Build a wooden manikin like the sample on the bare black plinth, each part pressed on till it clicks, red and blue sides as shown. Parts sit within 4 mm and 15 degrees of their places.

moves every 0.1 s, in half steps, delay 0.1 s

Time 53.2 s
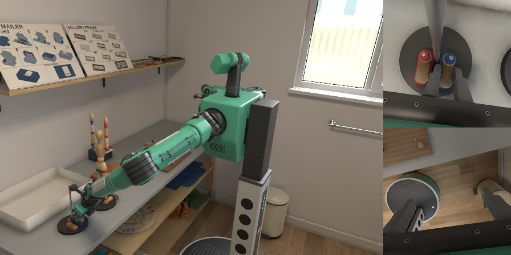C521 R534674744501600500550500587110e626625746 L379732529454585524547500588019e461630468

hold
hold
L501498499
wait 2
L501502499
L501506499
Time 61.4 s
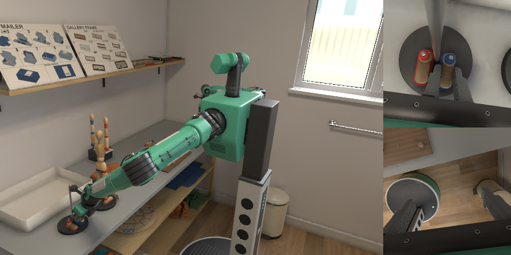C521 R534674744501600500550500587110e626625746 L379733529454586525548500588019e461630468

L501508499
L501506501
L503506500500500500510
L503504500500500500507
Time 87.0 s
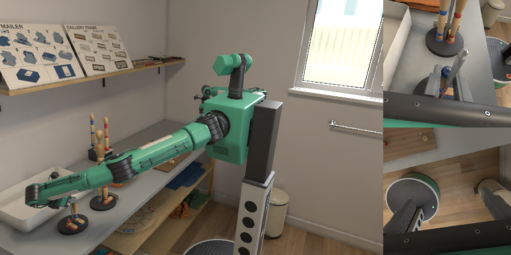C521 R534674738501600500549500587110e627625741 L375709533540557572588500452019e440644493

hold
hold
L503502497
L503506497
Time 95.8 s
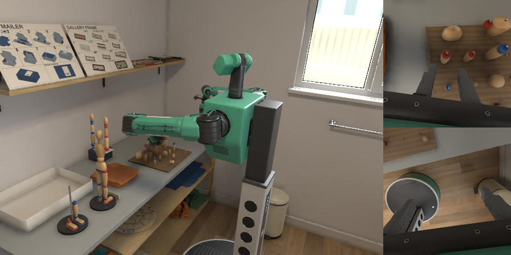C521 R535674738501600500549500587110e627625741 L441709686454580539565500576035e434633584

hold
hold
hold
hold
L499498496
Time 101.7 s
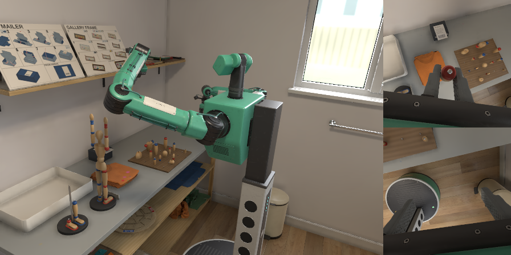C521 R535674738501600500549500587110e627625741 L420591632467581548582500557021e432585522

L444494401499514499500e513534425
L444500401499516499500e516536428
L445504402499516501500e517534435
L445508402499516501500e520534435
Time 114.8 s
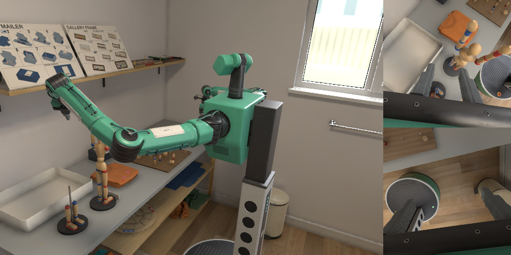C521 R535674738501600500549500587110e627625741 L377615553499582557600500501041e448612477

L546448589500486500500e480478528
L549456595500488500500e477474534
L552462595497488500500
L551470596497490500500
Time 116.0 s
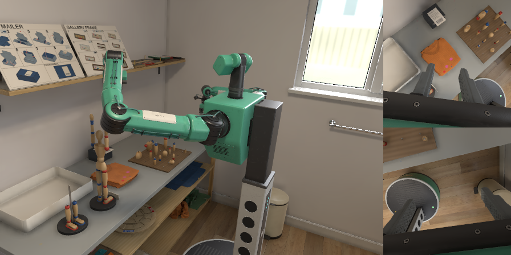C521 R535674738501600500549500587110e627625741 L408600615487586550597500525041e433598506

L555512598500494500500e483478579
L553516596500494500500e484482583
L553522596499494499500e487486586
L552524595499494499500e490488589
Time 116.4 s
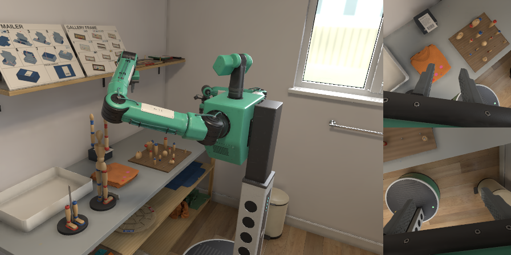C521 R535674738501600500549500587110e627625741 L419603636485586549596500529041e429593522

L551528593500494500500e494488590
L552534592500496500500
L551538591500496500500
L549544589500496500500
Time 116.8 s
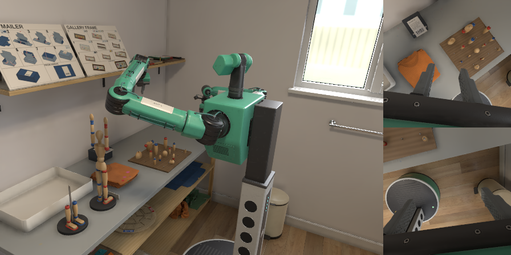C521 R535674738501600500549500587110e627625741 L429610657483587547594500533041e428591541

L546546586500496500500e508502588
L546552586
L544558584500498500500
L542566579501498499500
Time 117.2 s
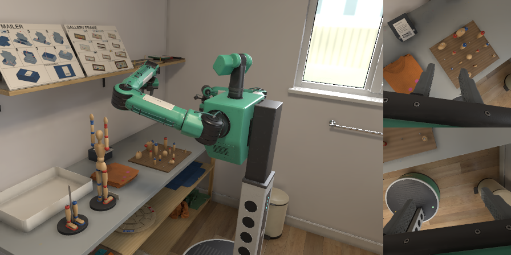C521 R535674738501600500549500587110e627625741 L438621676482587546593500536041e429591560

L538570575501498499500
L535576569500498500500e518528572
L532582564
L528586559
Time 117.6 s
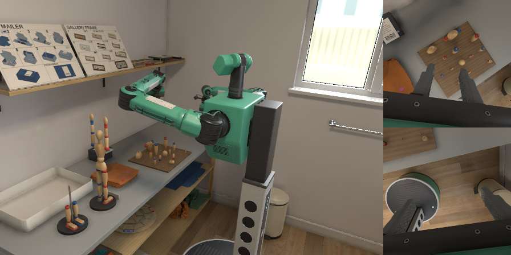C521 R535674738501600500549500587110e627625741 L446637692482588545593500537041e433597576

L524592552
L520600548
L515602541503502500500e517556545
L513602535e517558540
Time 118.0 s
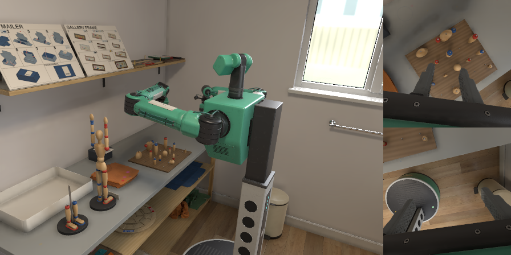C521 R535674738501600500549500587110e627625741 L450658704482588545593500537041e436607589

L508604531501502501500e518560535
Re497514500 L507608527501504501500e518564533
L503608523e520568528
L499608518501502499500e520566523
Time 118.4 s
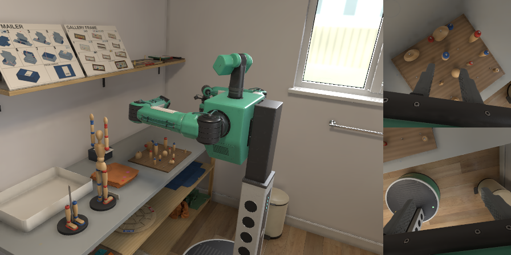C521 R535674738501600500549500587110e627625741 L452680712483587546594500535041e440620596

L496610516501504499500e521566518
L494606514e525566523
L494600514501502501500e528564520
L494584514501502501500e528554520
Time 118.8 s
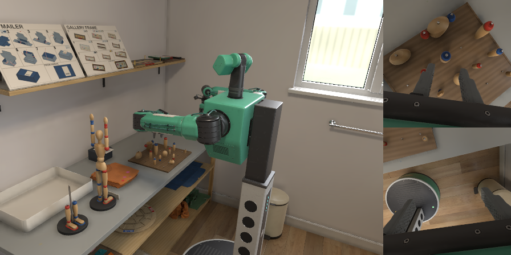C521 R535674738501600500549500587110e627626741 L451704716484587546594499533041e444633600

Re496500501 L494562511
L496532504
L499510499
hold
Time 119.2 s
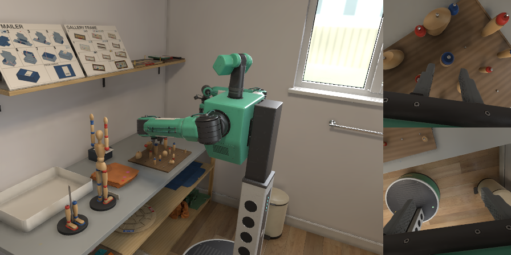C521 R535674739501600500549500587110e627625741 L450715718484587547594500533041e449641604

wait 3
L500496497
L500494494
hold
hold
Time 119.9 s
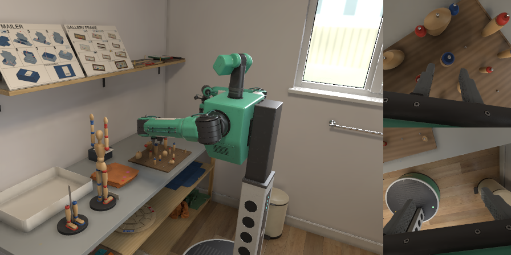C521 R535674738501600500549500587110e627625741 L449715718484587547594500533041e449641603

L500498497
hold
L499512504
L496536518
L494548525
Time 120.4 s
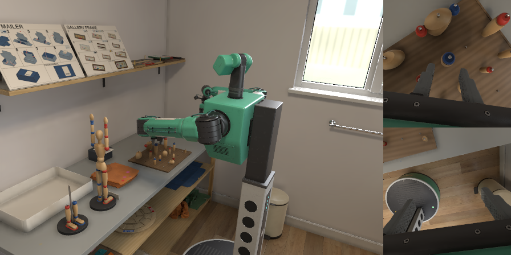C521 R535674738501600500549500587110e627625741 L449716718484587547594500533041e449642604

L493546524
L491534517501500501500
L496524510
L499514504
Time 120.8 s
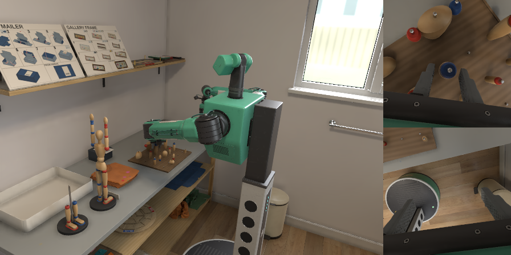C521 R535674738501600500549500587110e627625741 L447726724484587547594500533041e457649609

hold
hold
hold
L500498497500500500460
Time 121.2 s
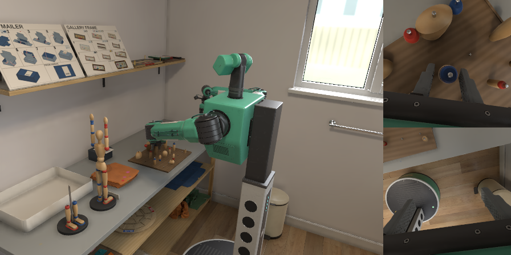C521 R535674738501600500549500587110e627625741 L447728725484587547594500533041e459651610

hold
hold
hold
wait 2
L500482497
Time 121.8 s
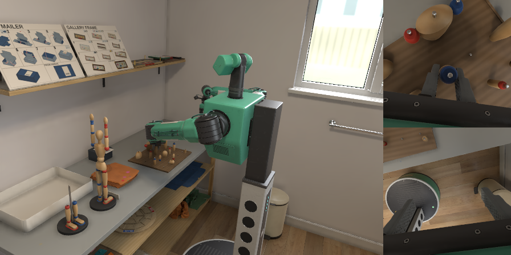C521 R535674738501600500549500587110e627625741 L447728725484587547594500533026e459651611

L500464494
L501448487499500499500e479466493
L501438476496498499500
L502424459490498496500
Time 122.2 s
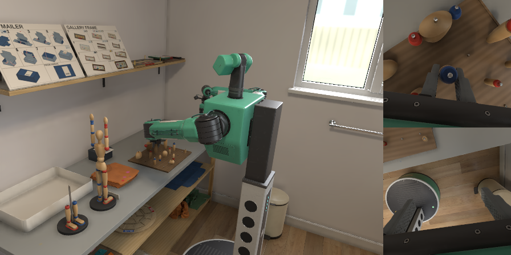C521 R535674738501600500549500587110e627625741 L447723724484587547594500533026e456647609

L503414443486498494500
L503410432483498494500
L504410425480496494500e459436462
L506412421480496491500e463434466
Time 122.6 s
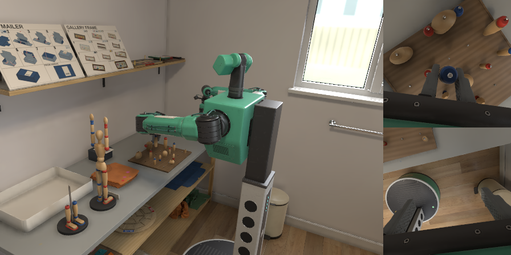C521 R535674738501600500549500587110e627625741 L448705714486591539594500534026e446636602

L506412418480496491500
L506414415477496491500
L505418414477496491500
L506420412480498491500
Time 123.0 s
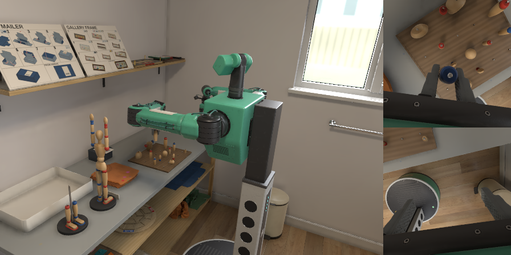C521 R535674738501600500549500587110e627625741 L449689699489596527593500537026e438622593

L507420411480498491500e479450459
L507422408479496490500e482448456
L509422407479496490500
L509424404479496490500
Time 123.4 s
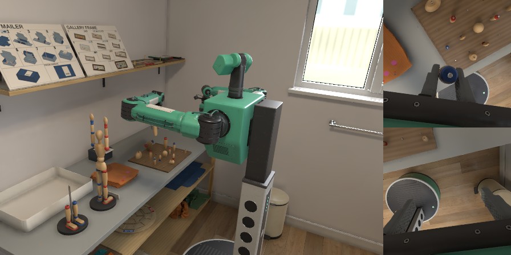C521 R535674738501600500549500587110e627625741 L450671679495599512592500539026e433611583

L509424401480498491500
L509430401480498491500
L509432398480498491500
L509436398480498491500e492464446
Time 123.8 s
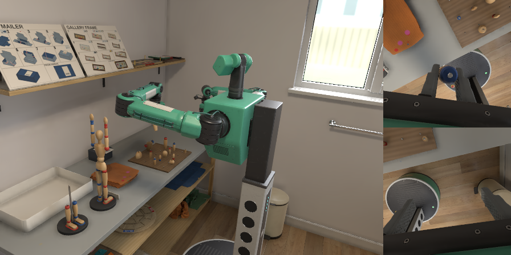C521 R535674738501600500549500587110e627625741 L452656660501600498591500541026e429604571

L510440397480498491500e493464442
L512442393480498491500e495466435
L512446390483498491500e502452428
L512452387484500493500e506448421
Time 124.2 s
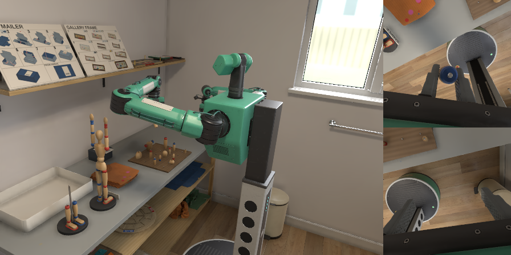C521 R535674738501600500549500587110e627625741 L454645641506599486591500542026e428596557

L512458387484500493500e512444418
L510466385487502493500e512460412
L507474383489502494500e516466405
L502484380490504496500e520474398
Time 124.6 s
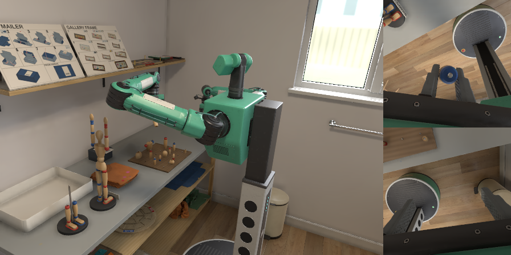C521 R535674738501600500549500587110e627625741 L457634616511596476591500542026e430585539

L499490380493506496500e520492395
L493498383497508497500e519516391
L488508385499510499500e526516390
L478520387501512501500e536518386
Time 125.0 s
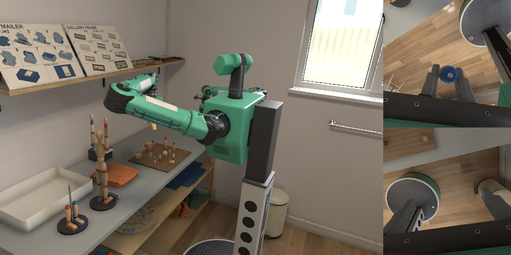C521 R535674738500600500549500587110e627625741 L456633591512595471592500538026e434583516

L469528392506514503500e540536384
L459536399510518504500e543558384
L451540408513520504500e547568391
L439546416516522504500e553572397
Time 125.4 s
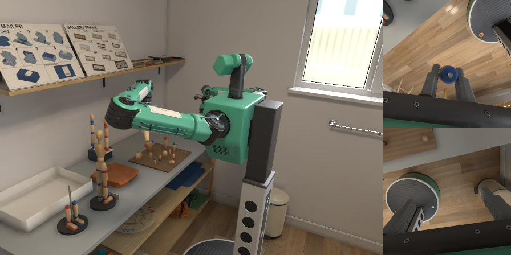C521 R535674738501600500549500587110e627625741 L450638569508596474596500529026e442591491

L432550426518522504500e557572407
L424552435521524504500e560568418
L418552443524526504500e558558434
L415554452525526503500
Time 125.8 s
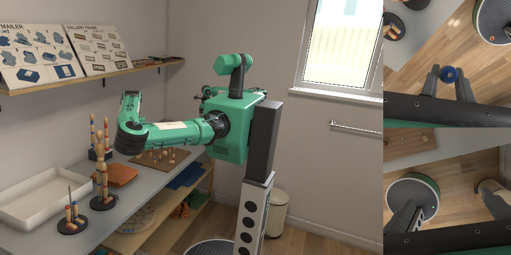C521 R535674738501600500549500587110e627625741 L436649553503599487599499513026e454606471

L412556454527526501500
L412554460527526501500
L411554464525526500500
L408556467527526499500
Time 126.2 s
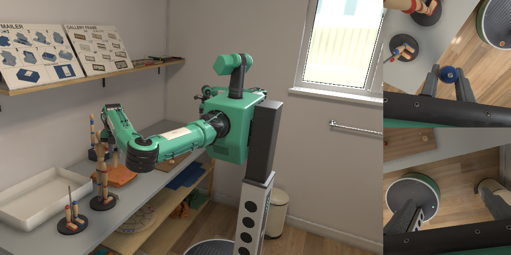C521 R535674738501600500549500587110e627625741 L419661544502600506600499494026e464615461

L408556470528526497500
L411556473527526496500
L411558476525526494500
L411560479527526493500
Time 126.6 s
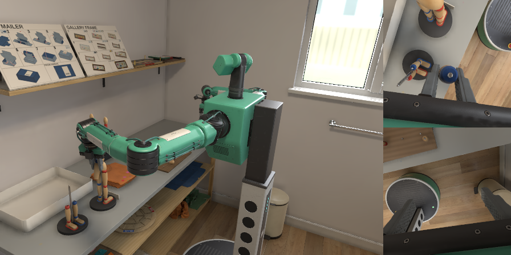C521 R535674738501600500549500587110e627625741 L400673538508597524597499474026e464616462

L415560480525524492500
L425560484521522493500
L438558488518518493500e440510565
L456552493513512496500e449512554
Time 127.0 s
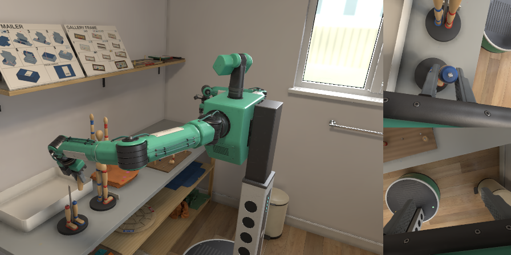C521 R534674738501600500549500587110e627625741 L382685533519590539590499457026e453617471

L473542496507506499500e463512539
L487526499503504500500
hold
L503498500500500500500
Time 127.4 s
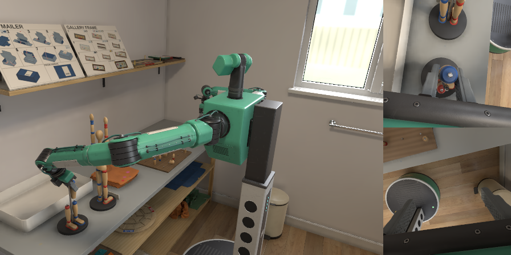C521 R534674738501600500549500587110e627625741 L376694532524587543588500452026e446619479

hold
L503498500
L503506500
L503512500
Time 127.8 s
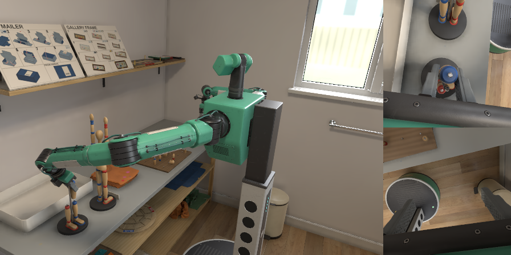C521 R535674738501600500549500587110e627625741 L376694532524587543587500451026e446619479

L503510500
L503506500
L503508500
L503510500
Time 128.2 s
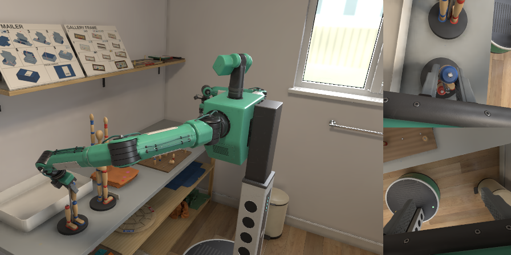C521 R534674738501600500549500587110e627625741 L376697532525587543587500451026e446620479

L503510500
L503512500
L503516503
L506522503
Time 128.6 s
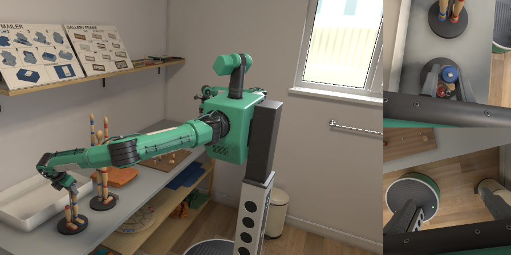C521 R534674738501600500549500587110e627625741 L376699532525587543587500451026e445621480

L506524503
L503520500
L500508497
L500494494
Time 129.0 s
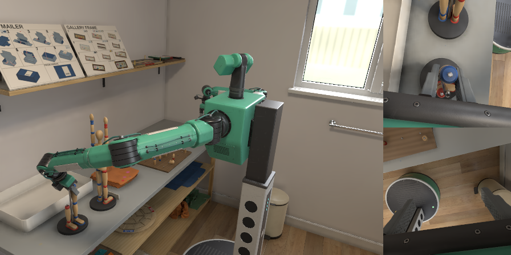C521 R535674738500600500548500587110e627625741 L376699533524587544587500452026e445621480

L500492494
hold
hold
hold
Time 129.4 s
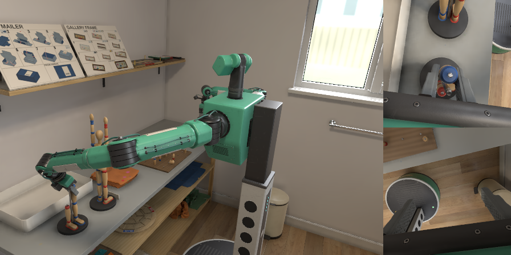C521 R534674738501600500549500587110e627625741 L376699532525586544587499451026e445621480

L500494497
L500496497500500500511
hold
L501498499
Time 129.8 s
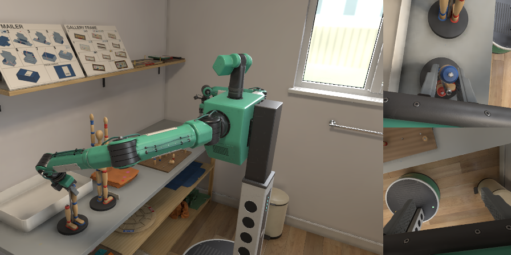C521 R534674738501600500549500587110e627625741 L375699532525586544587500451036e445621480

hold
L501496499
L496478487
L492454480
L493426484500496500500e507478490
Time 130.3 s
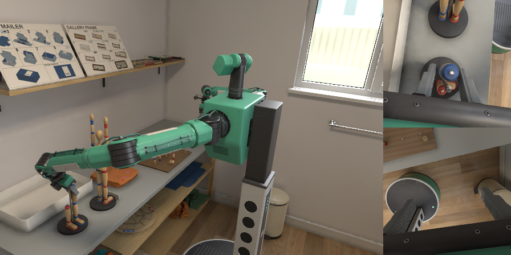C521 R534674738501600500549500587110e627625741 L375699532525587544587499451037e445621480

Re499502501 L503412503500492500500e513472484
L530428535503486500500e526476472
L556456565504482499500
L578490567504480499500
